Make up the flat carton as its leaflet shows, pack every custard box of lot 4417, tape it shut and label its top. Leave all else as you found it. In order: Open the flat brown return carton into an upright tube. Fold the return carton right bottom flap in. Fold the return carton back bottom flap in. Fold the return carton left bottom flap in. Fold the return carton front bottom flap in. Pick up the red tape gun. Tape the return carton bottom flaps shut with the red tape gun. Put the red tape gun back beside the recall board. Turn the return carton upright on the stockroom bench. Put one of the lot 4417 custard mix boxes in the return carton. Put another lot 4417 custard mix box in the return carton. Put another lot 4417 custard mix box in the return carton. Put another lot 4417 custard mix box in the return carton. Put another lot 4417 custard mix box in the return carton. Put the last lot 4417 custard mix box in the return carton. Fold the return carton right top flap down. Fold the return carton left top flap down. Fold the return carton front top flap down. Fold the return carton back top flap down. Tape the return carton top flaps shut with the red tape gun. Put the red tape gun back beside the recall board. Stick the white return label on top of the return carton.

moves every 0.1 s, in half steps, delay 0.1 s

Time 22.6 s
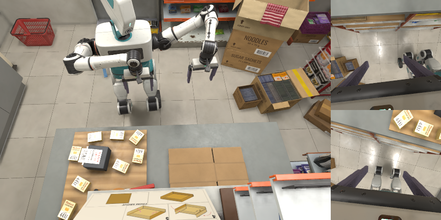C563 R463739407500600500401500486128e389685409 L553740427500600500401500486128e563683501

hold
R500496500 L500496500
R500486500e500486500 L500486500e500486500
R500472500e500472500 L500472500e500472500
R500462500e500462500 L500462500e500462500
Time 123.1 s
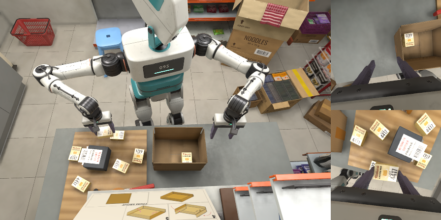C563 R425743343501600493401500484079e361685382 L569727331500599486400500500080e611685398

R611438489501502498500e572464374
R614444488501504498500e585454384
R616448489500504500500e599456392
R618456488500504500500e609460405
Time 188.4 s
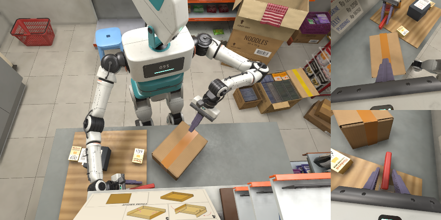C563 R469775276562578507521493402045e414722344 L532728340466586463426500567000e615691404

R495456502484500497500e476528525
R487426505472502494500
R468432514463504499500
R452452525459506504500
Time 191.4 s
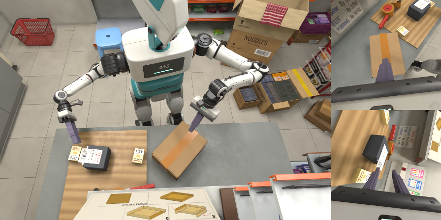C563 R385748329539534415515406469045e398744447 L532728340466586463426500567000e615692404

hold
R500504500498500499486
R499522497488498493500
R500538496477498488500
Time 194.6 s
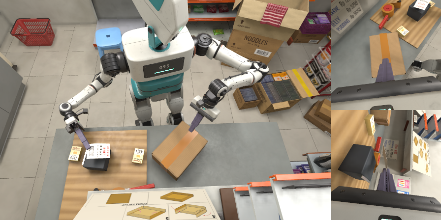C563 R409743321565509425505400493000e402752435 L532728340466586463426500567000e615691404

R610478513498464499500
R608482512496464498500e487502475
R608484512499466497500
R608486512499470497500
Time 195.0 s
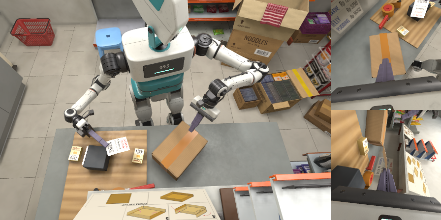C563 R433738323583507445506400495000e400753429 L532728340466586463426500567000e615691404

R606490511498472499500
R606494511498474499500
R604498510500478500500
R605500509500480500500
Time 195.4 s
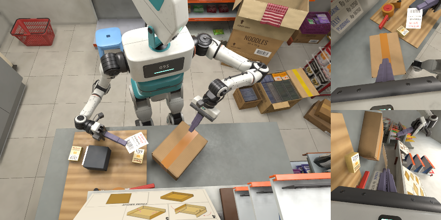C563 R457737325592506462506400497000e402756422 L532728340466586463426500567000e615691404

R605502509501482498500
R603504508501484498500
R604508506498488499500
R604512506498490499500
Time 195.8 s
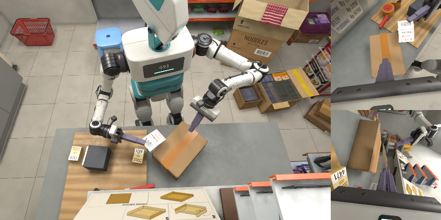C563 R481738326596505474505400499000e408759415 L532728340466586463426500567000e615691404

R602514505500492500500
R601518504500494500500
R577516503
R537508501
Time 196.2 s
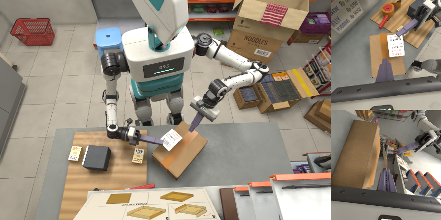C563 R502741328598505479505400499000e417762411 L532728340466586463426500567000e615691404

hold
hold
hold
hold
hold
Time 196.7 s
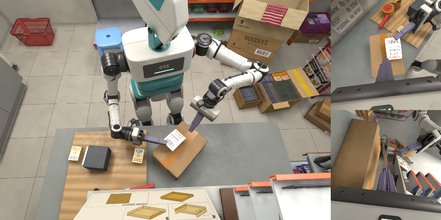C563 R502741327598505478505400499000e417762411 L532728340466586463426500567000e615691404

R498500499
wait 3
R502512501500496500500 L478526499
R502522501500494500500 L455550498
R502528501500496500500 L447558497
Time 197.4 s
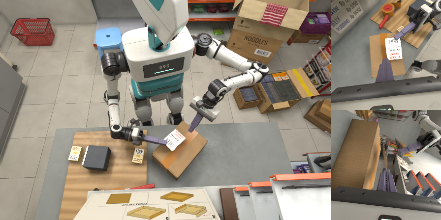C563 R503743328598505480505400499000e417762410 L529732340466587463426500567000e613694401

R504528502500496500500 L451558498
R504526502500494500500 L459556500500500500500
R502524501500494500500 L466552498
R502516501 L480546500
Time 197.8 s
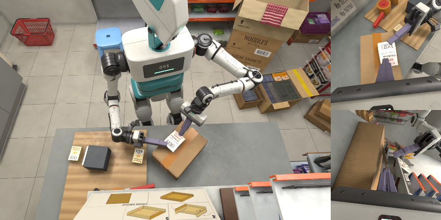C563 R503749328599505484505400499000e418762409 L519744340467587463426500567000e607701396

L491540500
R503500503 L498538499
R503500503 L500536500
L502522501
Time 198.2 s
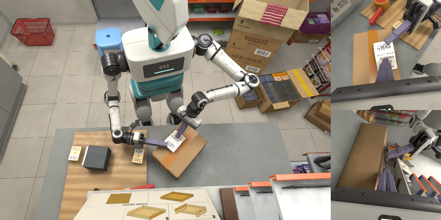C563 R504750328599505485505400499000e418762410 L517753339467587463426500567000e607705397

hold
R500500500
hold
hold
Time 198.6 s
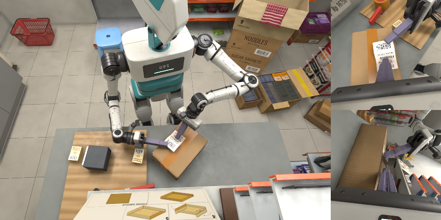C563 R504750329599505485505400500000e418762410 L517754339466586462426500567000e607706397

hold
R501500498502500501514
hold
hold
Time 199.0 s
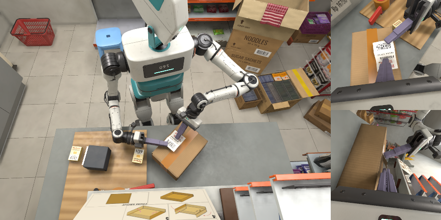C563 R504750329599505485505400499000e418762410 L517754339466586462426500567000e607706397

hold
hold
R500500500
R490500493
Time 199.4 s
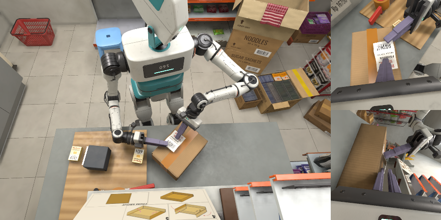C563 R504750328599505485505400499014e418762410 L517754339466586462426500567000e607706397

R470500483
R457498475
R451496472
R457490484 L502500501
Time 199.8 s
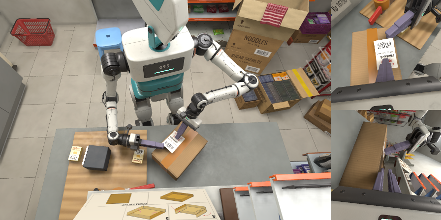C563 R496750324599505485505400499014e414761406 L517754339466586462426500567000e607706397

R459480493 L500490500
R460472502 L487484486
R459468509 L467486462e466486457
R469476506 L464500458
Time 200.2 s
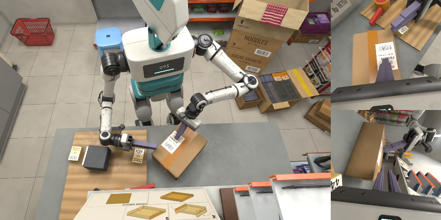C563 R487744324599505485505400499014e409759406 L513752336466587463426500567000e603704392

R486490503 L480516476
L494520493
L500512500
L498500499
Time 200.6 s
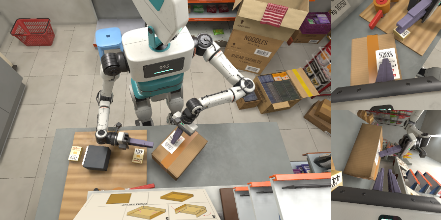C563 R485743325599505485505400499014e408759407 L511754332466586463426500567000e601705390

L498490499
L485484485
L467486462
L464502458
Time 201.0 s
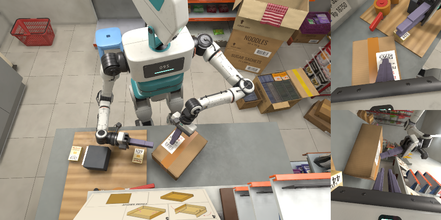C563 R485743325599505485505400499014e408759407 L507752328466587463426500567000e596704386

L480518476
L496520494
L500510500
hold
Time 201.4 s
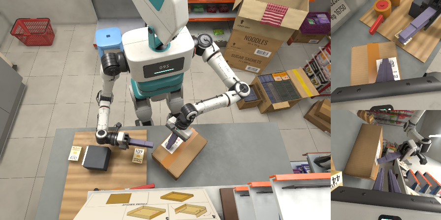C563 R485743325599505485505400499014e408759407 L504754325466586463426500567000e593705384

hold
R494486499500500500526 L511478500500500500540
R487470501 L523452501
R481464503 L533440504
R483464504 L540442504
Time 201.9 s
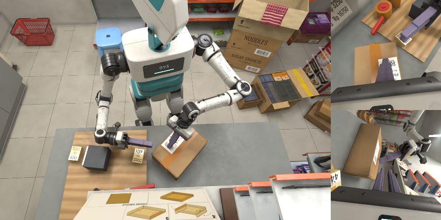C563 R483739325599505485505400499014e405758406 L507748325466586463426500567000e597701385

R484464502 L545446502
R484464502 L547446503
R484466502 L546446505e526466520
R486468503 L542450503
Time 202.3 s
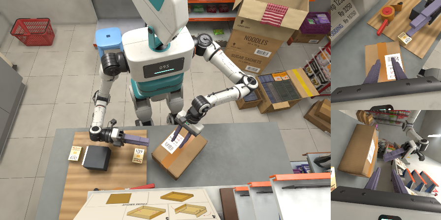C563 R479731325599505485505400499040e402757404 L517735326466586462426500567040e603695390

R490480502 L526470500
hold
hold
hold
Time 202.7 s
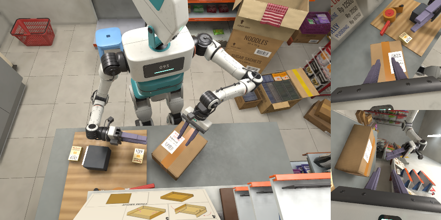C563 R478727326599505485505400499040e401756403 L522730326466586463426500567040e605693391

R500500500
hold
hold
hold
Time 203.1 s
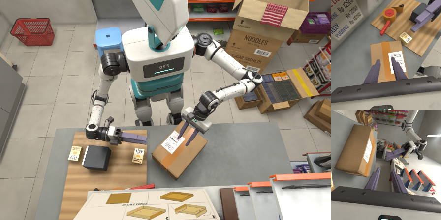C563 R478727326599505485505400499040e401756403 L522730326466586463426500567040e605693391

hold
hold
hold
hold
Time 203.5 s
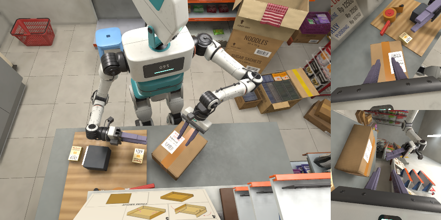C563 R478727326599505485505400499040e401756403 L522730326466586463426500567040e605693391

done
